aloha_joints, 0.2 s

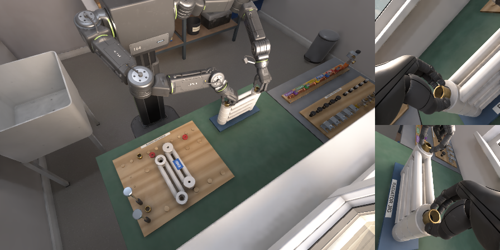R joints 75 -7 -93 71 59 -51 28, 484 228 954, 0 -1 -100, 53 85 0, 23, tips 12 19 104, 20 55 106, 5 55 105, -9 36 47, -18 35 43. L joints 56 86 -75 104 71 -36 19, 485 425 954, 0 -1 -100, -99 14 0, 22, tips 13 -20 105, 20 -53 106, 5 -55 105, -9 -36 47, -18 -35 43. Torso joints 786. Base. Camera 866 -256 1642, -45 30 -84, 52 85 2
[0.976, 1.494, -1.306, 1.820, 1.241, -0.632, 0.329, 0.27, 0.013, -0.020, 0.105, 0.020, -0.053, 0.106, 0.005, -0.055, 0.105, -0.009, -0.036, 0.047, -0.018, -0.035, 0.043, 1.307, -0.130, -1.617, 1.241, 1.031, -0.890, 0.496, 0.28, 0.012, 0.019, 0.104, 0.020, 0.055, 0.106, 0.005, 0.055, 0.105, -0.009, 0.036, 0.047, -0.018, 0.035, 0.043, 0.786, 0.000, 0.000, 0.000]

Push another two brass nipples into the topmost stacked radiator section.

[0.999, 1.506, -1.282, 1.845, 1.258, -0.678, 0.329, 0.32, 0.013, -0.018, 0.105, 0.020, -0.056, 0.106, 0.005, -0.058, 0.105, -0.009, -0.036, 0.047, -0.018, -0.035, 0.043, 1.345, -0.089, -1.589, 1.319, 1.048, -0.936, 0.515, 0.33, 0.013, 0.018, 0.105, 0.020, 0.058, 0.106, 0.005, 0.058, 0.105, -0.009, 0.036, 0.047, -0.018, 0.035, 0.043, 0.786, 0.000, 0.000, 0.000]
